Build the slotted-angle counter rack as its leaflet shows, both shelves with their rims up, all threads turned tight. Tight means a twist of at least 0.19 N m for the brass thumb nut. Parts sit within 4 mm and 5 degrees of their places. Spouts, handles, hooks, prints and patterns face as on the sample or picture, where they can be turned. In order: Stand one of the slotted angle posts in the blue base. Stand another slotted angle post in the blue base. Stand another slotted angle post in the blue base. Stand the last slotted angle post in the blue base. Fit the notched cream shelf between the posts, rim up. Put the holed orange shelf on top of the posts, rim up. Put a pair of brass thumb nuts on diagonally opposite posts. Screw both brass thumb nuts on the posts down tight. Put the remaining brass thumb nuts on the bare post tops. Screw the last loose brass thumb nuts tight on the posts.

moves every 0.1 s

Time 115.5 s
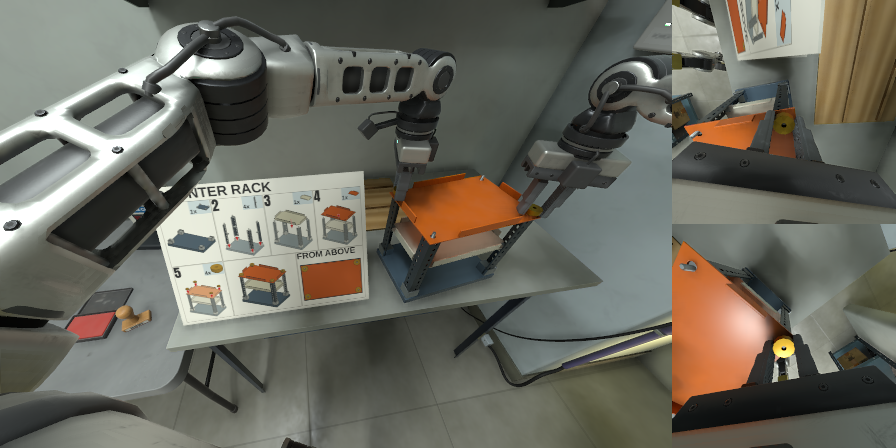C544 R591574333500600500595500468027e607519263 L529574349500600500514500599027e466515314

R500500500500552500496 L500500500500552500496
R500500500500553500500 L500500500500553500500e500501500
R500500500500553500500 L500500500500553500500
R500500500500553500500 L500500500500553500500
R500500500500553500500 L500500500500553500500
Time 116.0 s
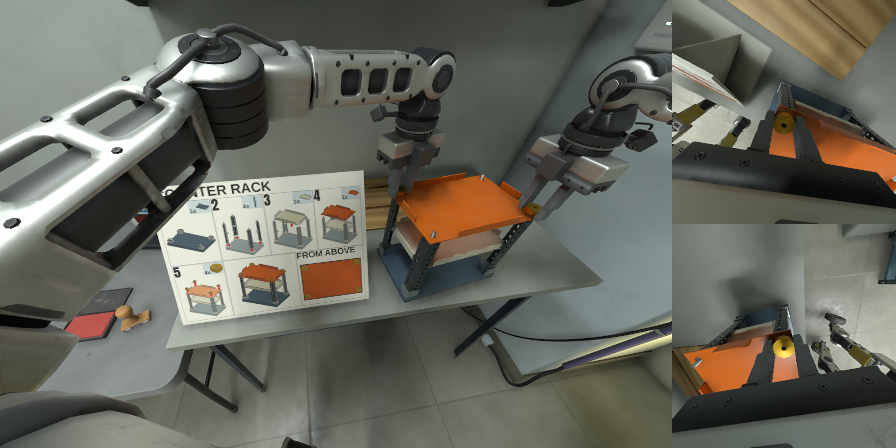C544 R591573333500600500526500403026e607517263 L529573349500600500590500543027e466517314

R500500500500552500500e499494499 L500500500500553500500e499500500
R500500500500552500500 L500500500500553501500
R500500500500553500500 L500500500500553501500
R500500500500553500500 L500500500500553500500
R500500500500553500500 L500500500500553500500
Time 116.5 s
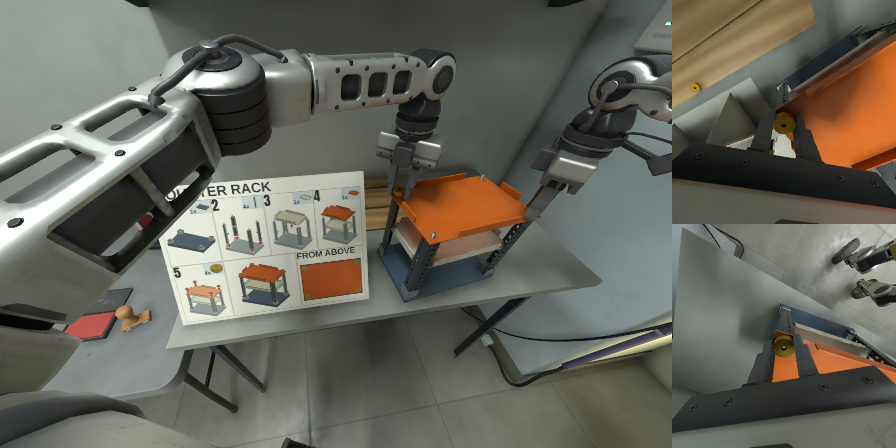C544 R591574333500600500426500433026e606515263 L529574349500600500579500439027e466519315

R500500500500553500500 L500500499500553500500e499500500
R500500500500552500500e498493499 L500500499500553500500
R500500500500552500500 L500500500500553500500
R500500500500553499500 L500500500500553500500
R500500500500553500500 L500500500500553500500
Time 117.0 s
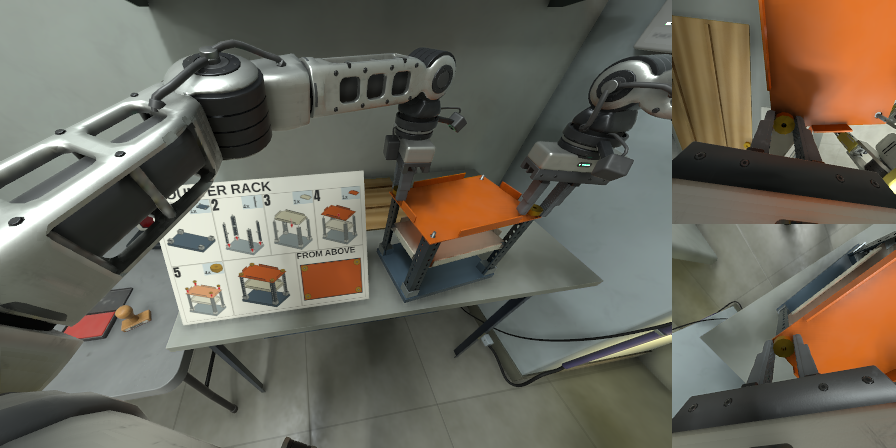C544 R591574333500600500403500526026e605512263 L529574349500600500491500400027e465520315

R500499499500553500500 L500500500500553501500e501500499
R500499500500553500500 L500499500500553501500
R500499500500552500500 L500499499500553500500
R500499500500552500500 L500499499500553500500
R500499500500553500500e497492500 L500499500500553500500e500500500
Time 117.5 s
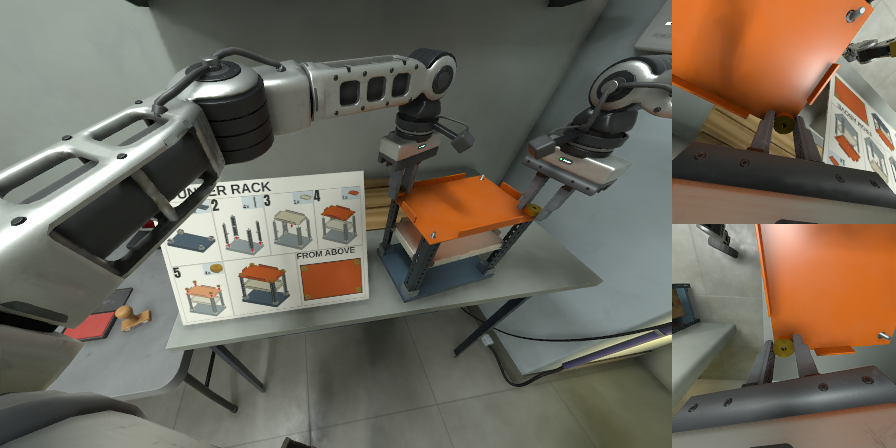C544 R591574333500600500469500595026e605511262 L529574349500600500411500454027e465522315

R500499500500553500500 L500499500500553500500
R500499500500553500500 L500499500500553500500
R500499500500553500500 L500499500500553500500e500501500
R500499500500551500500 L500499500500551500500
R500499500500543500500 L500499500500543500500
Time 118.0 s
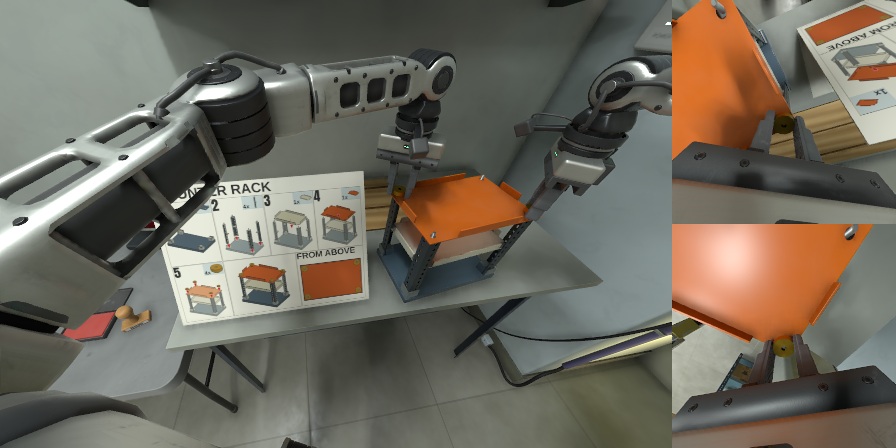C544 R591574333500600500563500578026e603507263 L529574349500600500413500549027e465522315

R500499500500532500500 L500499500500532500500
R500499500500517499500 L500499499500518500500
hold
hold
R500499499501500500500
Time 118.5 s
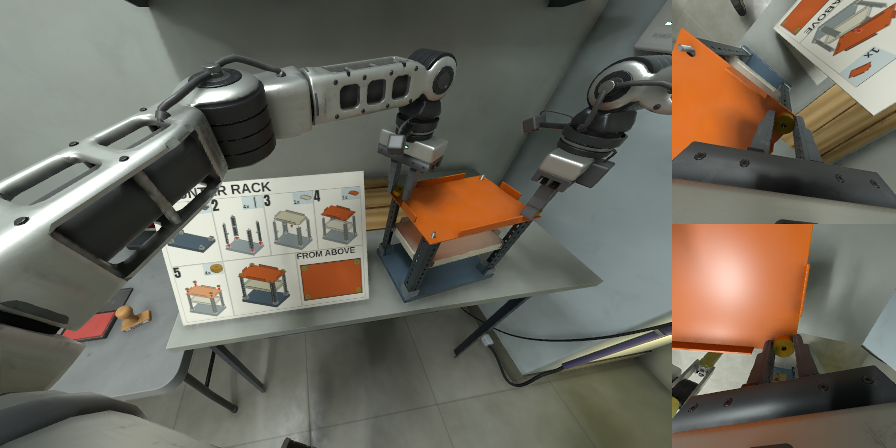C544 R591574333500600499583500556026e603507263 L529574349500600500432500573027e465523315

hold
R500499500500500500500
hold
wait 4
L500498500
hold
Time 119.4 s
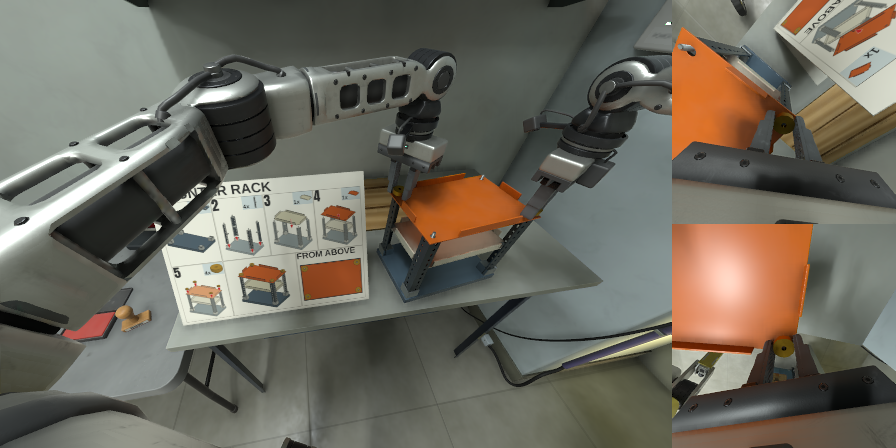C544 R591574333500600500583500556026e603507263 L529574349500600500432500573027e465523315

hold
hold
R500498500500487500511 L500499500500487500511e500496499
R500498500500472500500 L500499500500472500500
R500500499500459500500 L499500499500458500500
R500501499500449500500e502503499 L500501499500449500500
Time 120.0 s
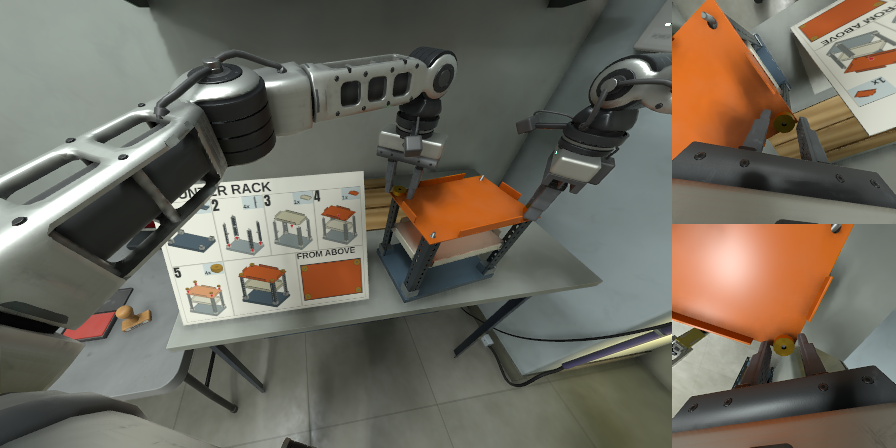C544 R591573333500600500557500582037e604508263 L529573349500600500409500542038e466522315

R500501500500444500500 L500500500500444500500e499497499
R500500500500443500500 L500500500500443500500
R500500500500444500500 L500500500500443500500
R500500500500444499500 L500500500500443500500e499496499
R500500500500443499500 L500500500500443500500
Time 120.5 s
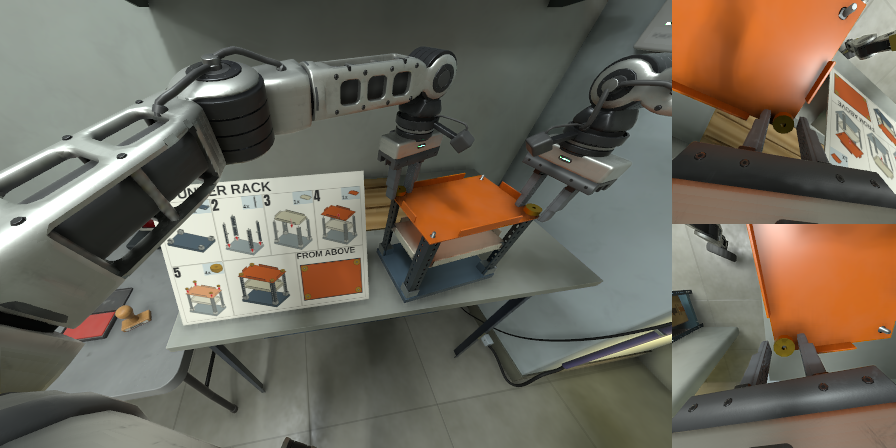C544 R591573333500600500456500590037e605510263 L529573349500600500419500441038e465521315

R500500500500443500500 L500500500501443500500
R500500500500443500500 L500500500500443500500
R500500500500443500500e501502500 L500500500500443500500e500496499
R500500500500443500500 L500500500500443500500
R500500500500444500500 L500500500500443500500
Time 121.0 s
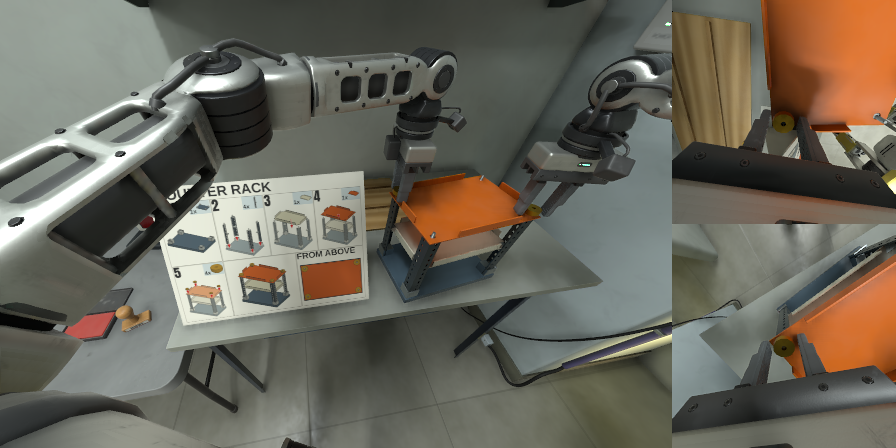C544 R591573333500600500400500503037e606513262 L529574349500600500514500401038e466520315

R500500500500444500500 L500500500500443499500e499497500
R500500500500443500500 L500500500500443500500
R500500500500443500500 L499499500500443500500
R500500500500443500500e500501501 L500500500500443500500e500495499
R500500500500443500500 L500500501500443500500
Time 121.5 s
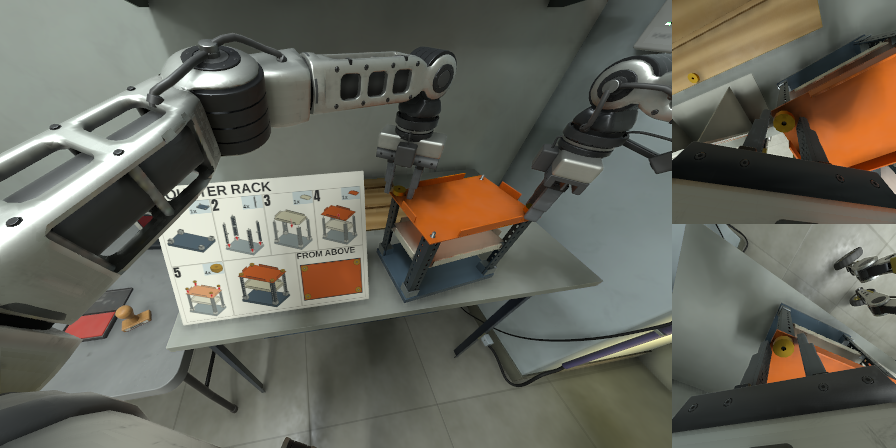C544 R591574333500600500450500414037e606515262 L529574349500600500594500466038e466518315

R500500500500443500500 L500500500500443500500
R500501500500444500500 L500501499500443499500e499496500
R501500501500444500500 L500500500500443499500
R500500500500443499500 L500499501500443500500
R500500500500443499500 L500500500500443500500
